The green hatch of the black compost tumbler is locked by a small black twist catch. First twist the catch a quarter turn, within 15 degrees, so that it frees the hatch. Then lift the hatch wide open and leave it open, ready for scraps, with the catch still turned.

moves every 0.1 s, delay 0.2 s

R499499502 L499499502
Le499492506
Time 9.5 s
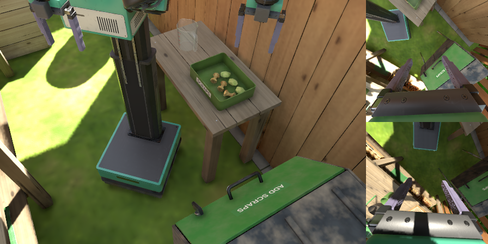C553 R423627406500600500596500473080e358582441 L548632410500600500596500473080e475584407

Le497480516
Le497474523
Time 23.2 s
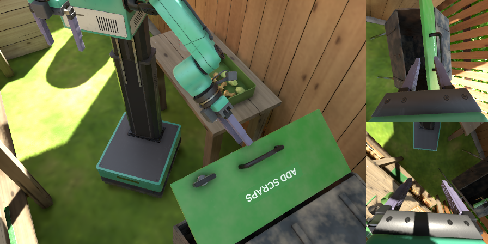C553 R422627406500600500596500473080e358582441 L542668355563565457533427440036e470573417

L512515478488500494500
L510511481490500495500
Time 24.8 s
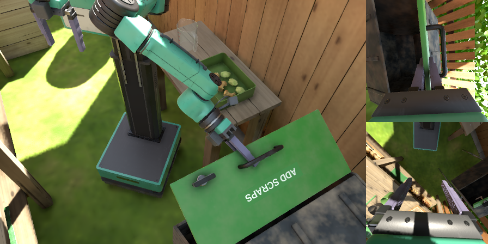C553 R423627406500600501596500473080e358582441 L548676344570546445523413457011e460597402

L494489512519499510500
L502481498520499511500
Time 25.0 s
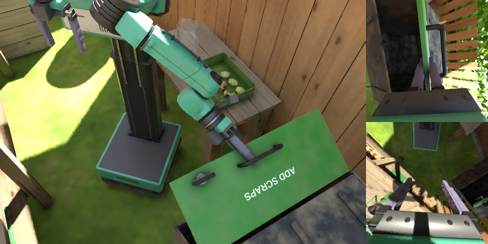C553 R423628405500600501596500473080e358582441 L547675346568551447526416452012e461594403

L507479489520499511500
L508481486520500511500
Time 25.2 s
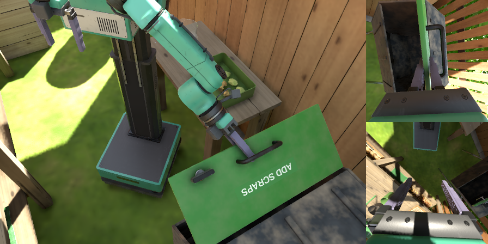C553 R423627407500600500596500473080e358582441 L547672347565561454531424443012e467585407

L508484485519500511500
L509486485519500511500
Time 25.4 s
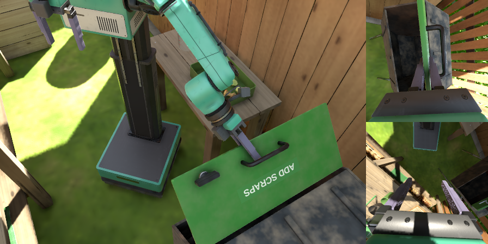C553 R423627407500600500596500473080e358582441 L549668344561570463536434434011e479578411

L509488485519500511500
L509491486517500510500e521535481
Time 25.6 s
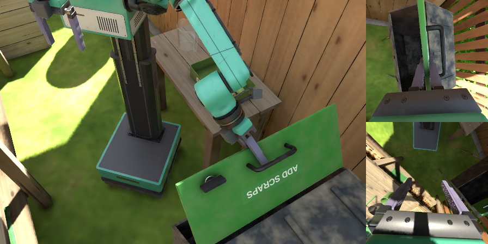C553 R423627407500600500596500473080e358582441 L551664340556578472540445426010e488578413

L506494491513500508500e513535482
L503498496508500505500e510528487
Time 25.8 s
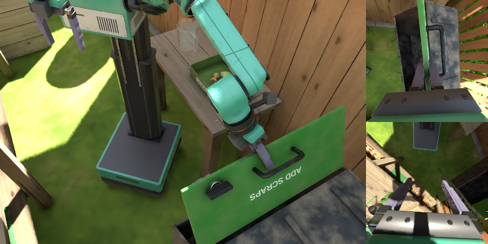C553 R423627407500600500596500473080e358582441 L553662337551584480543455422010e495582411

L500500500505500503500e506519492
hold
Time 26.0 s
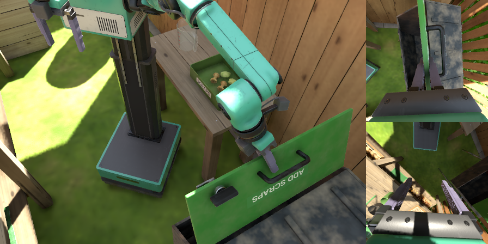C553 R423627406500600500596500473080e358582441 L554660334547588488545465418010e498589407

hold
hold
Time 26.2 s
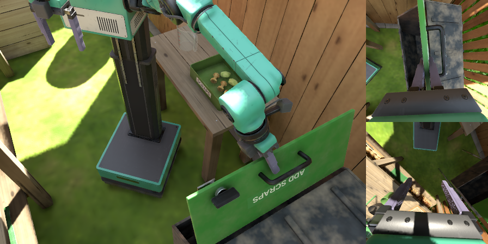C553 R423627406500600500596500473080e358582441 L555660333546588490546467417010e499592406

L499502504503500502526
hold
hold
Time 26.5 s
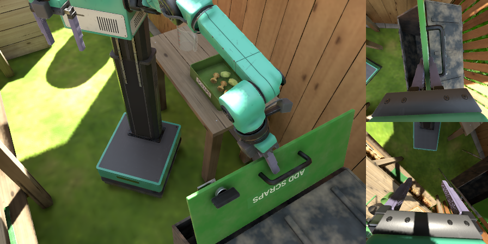C553 R423627407500600500596500473080e358582441 L555660333546588490546467417010e499592406

L499499502
L498495503
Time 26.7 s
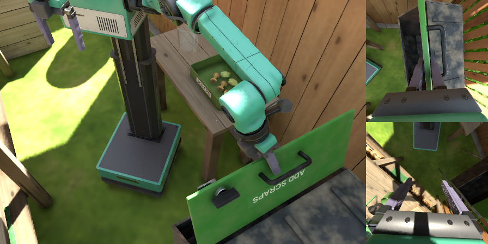C553 R422627406500600500596500473080e358582441 L555660333545589491546468417033e499593405

L497490505e494496500
L495481507e489490502
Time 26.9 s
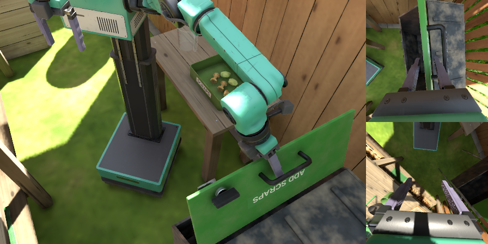C553 R423627406500600500596500473080e358582441 L555661333544589492546470417036e499593405

L494469510e487484505
L493461513498500499500e486476512
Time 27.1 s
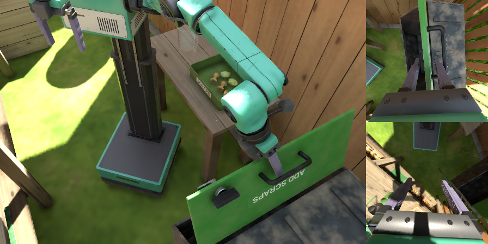C553 R423627406500600500596500473080e358582441 L554659334544589492546470416036e498592405

L492459515494500497500
L491460517491500495500
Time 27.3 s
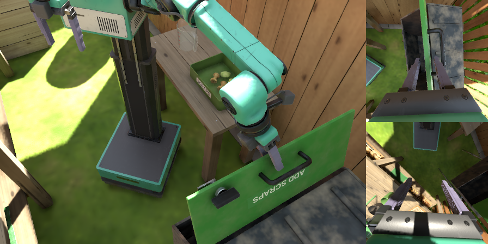C553 R423627406500600500596500473080e358582441 L553653335544589492546470416036e495588407

L489462519490500494500
L489469519491500495500
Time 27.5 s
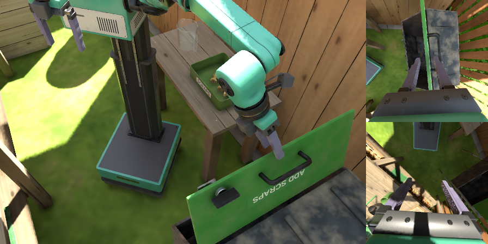C553 R423627406500600500596500473080e358582441 L552646337545589489545467417036e491580411

L492480515494500497500
L495490510497499498500
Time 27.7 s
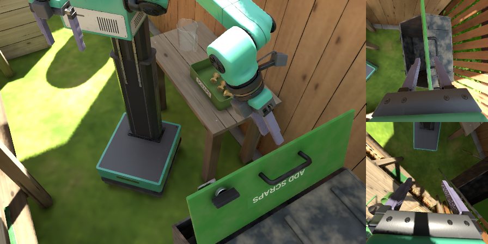C553 R423627406500600500596500473080e358582441 L550638341549586483544459420036e486572418

hold
hold
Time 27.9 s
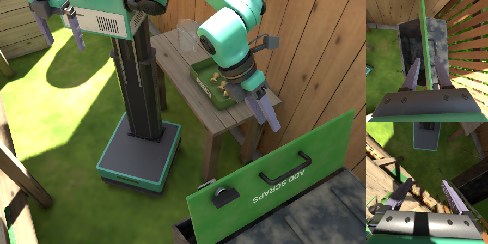C553 R422627407500600500596500473080e358582441 L548631345552582476542451423036e482568423

hold
hold
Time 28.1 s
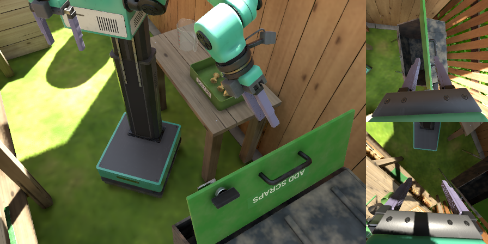C553 R422627407500600500596500473080e358582441 L547630346553581476542450424036e481567424

hold
hold
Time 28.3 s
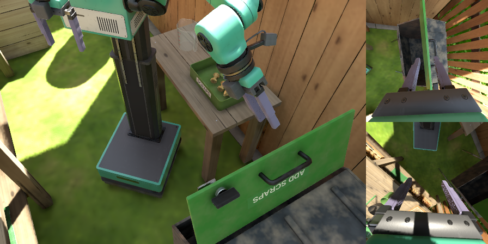C553 R423627406500600500596500473080e358582441 L547630346553581476542451424036e481567424

L498498503
hold
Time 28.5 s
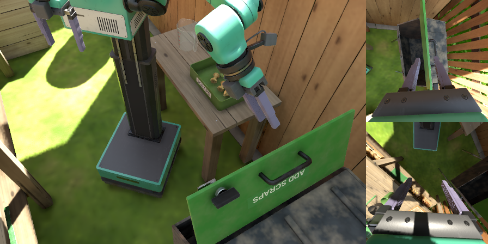C553 R423627406500600500596500473080e358582441 L547630346553582476542451424036e481567424

hold
hold
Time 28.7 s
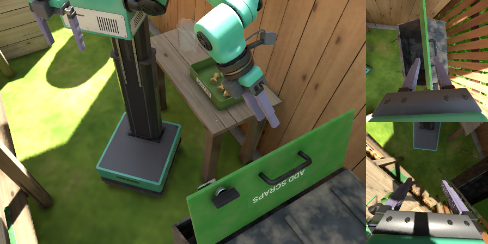C553 R423627407500600500596500473080e358582441 L547630346553582476542451424036e481567424

hold
hold
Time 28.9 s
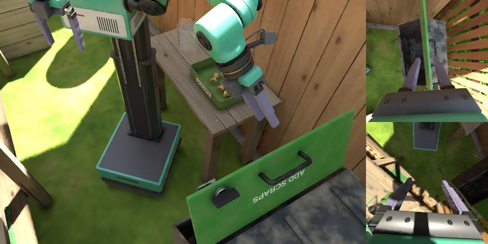C553 R423627406500600500596500473080e358582441 L547630346553582476542451424036e481567425

L499498502
hold
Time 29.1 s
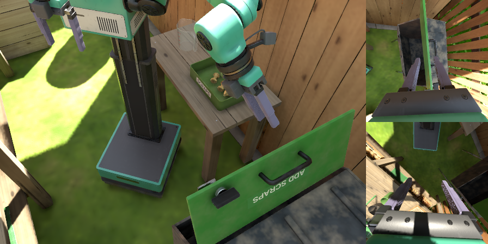C553 R423627406500600500596500473080e358582441 L547630346553582476542451424036e481567425

hold
hold
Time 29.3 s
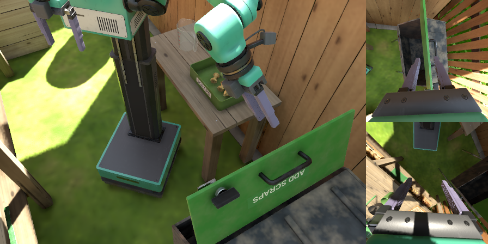C553 R423627406500600500596500473080e358582441 L547630346553582476542451424036e481567425

hold
hold
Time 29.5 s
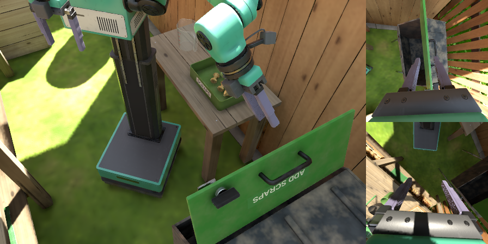C553 R423627406500600500596500473080e358582441 L547630346553582476542451424036e481567425

done
